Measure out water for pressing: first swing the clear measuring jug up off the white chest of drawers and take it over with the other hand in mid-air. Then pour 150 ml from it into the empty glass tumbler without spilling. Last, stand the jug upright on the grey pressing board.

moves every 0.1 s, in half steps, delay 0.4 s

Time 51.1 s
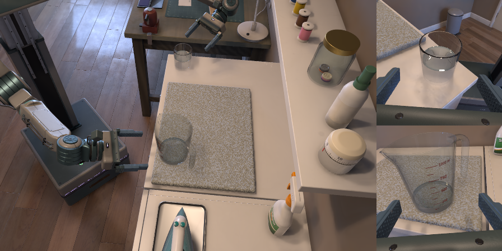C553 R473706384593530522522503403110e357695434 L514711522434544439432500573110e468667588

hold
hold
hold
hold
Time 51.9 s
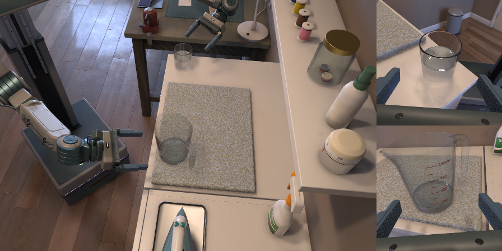C553 R473706384593530522522503403110e357695434 L514711522434544439432500573110e468667588

hold
hold
hold
hold
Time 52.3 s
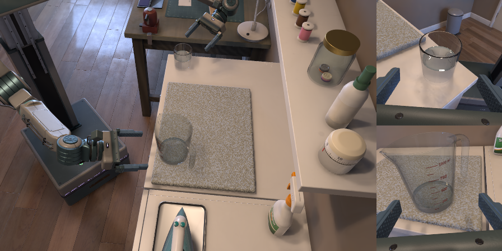C553 R473706384593530522522503403110e357695434 L514711522434544439432500573110e468667588

done
